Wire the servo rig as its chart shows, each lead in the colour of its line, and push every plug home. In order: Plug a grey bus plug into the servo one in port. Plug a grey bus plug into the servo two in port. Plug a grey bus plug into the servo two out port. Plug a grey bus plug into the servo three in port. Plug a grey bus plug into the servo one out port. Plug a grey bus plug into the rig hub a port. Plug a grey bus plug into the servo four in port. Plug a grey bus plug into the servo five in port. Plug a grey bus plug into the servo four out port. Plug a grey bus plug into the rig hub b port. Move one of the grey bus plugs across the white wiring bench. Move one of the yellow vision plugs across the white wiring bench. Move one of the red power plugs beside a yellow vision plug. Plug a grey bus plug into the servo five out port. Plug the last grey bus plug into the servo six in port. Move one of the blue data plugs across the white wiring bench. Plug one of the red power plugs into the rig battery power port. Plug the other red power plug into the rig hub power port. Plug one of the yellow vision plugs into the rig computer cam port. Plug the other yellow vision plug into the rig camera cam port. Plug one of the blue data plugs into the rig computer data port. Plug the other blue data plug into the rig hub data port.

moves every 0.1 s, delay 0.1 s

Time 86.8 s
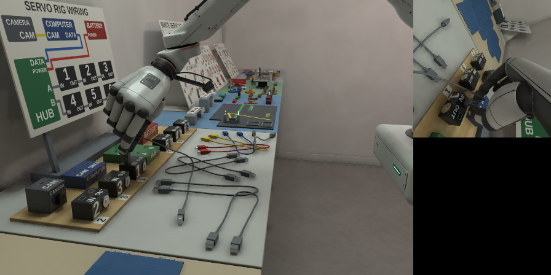C516 R453565453452587506482496402000t531547676i530583675m508553598r486552585l470552580e565448452

Ri500500502
Ri500502501
R501497500i500503502
R502485500i500503501
R505470499
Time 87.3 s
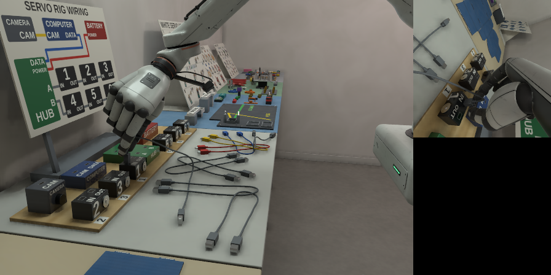C516 R453562453451587506482496402003t530545677i530586678m508553598r486552585l470552580e566447452

R508459497500499500500
R511456495501497500500
R517463488502493501500
R523470481502489502500
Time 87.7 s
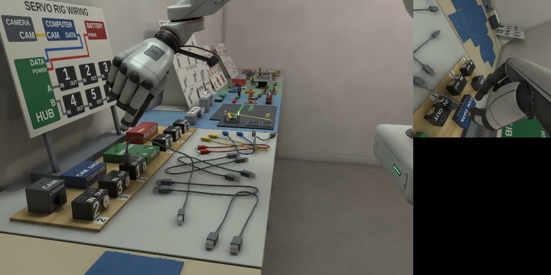C516 R457545450450586504487497401003t530545677i530586678m508553598r486552585l470552580e574438448

R527479476503485503500
R528486474503483504500
R529491473503482503500
R528495473502482503500
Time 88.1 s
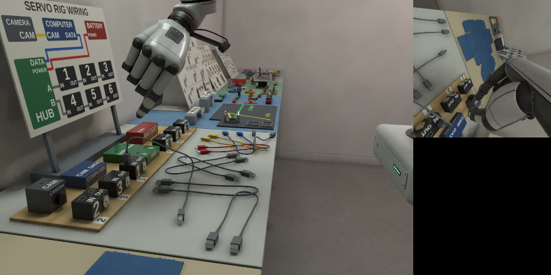C516 R469537439444583496511503401003t530545677i530586678m508553598r486552585l470552580e583431444

R527501473501482502500
R525506472500482501500
R524510472500481501500
R524512473499481501500
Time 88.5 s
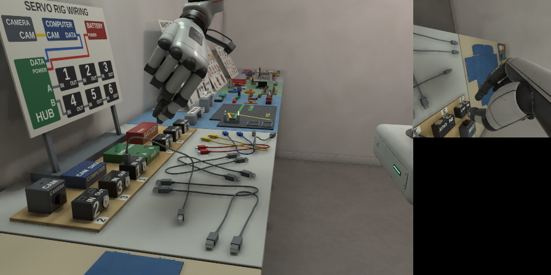C516 R480539427444581483537505407003t530545677i530586678m508553598r486552585l470552580e585429441

R524513473498482501500
R524513473498482502500
R523512473498482502500
R523512473497482501500
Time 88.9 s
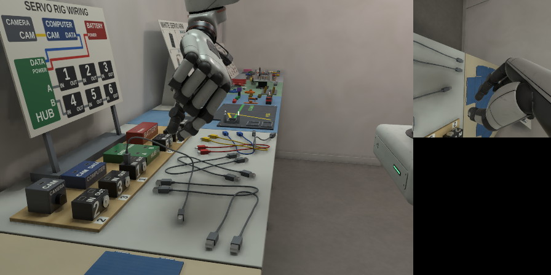C516 R490544414448579466560505420003t530545677i530586678m508553598r486552585l470552580e583430439

R522513474497481501500
R522513475496481502500
R521512475496482502500
R520513476496483502500
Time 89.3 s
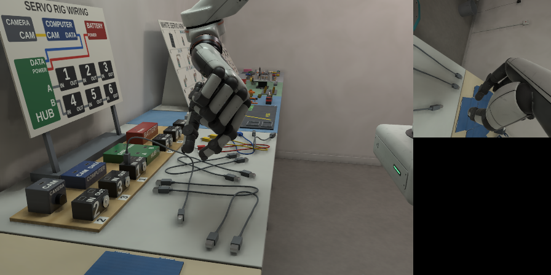C516 R499549404456575451577504437003t530545677i530586678m508553598r486552585l470552580e580432438

R518517479495483501500
R515522483494483501500
R509528490493484501500
R504533495493485501500
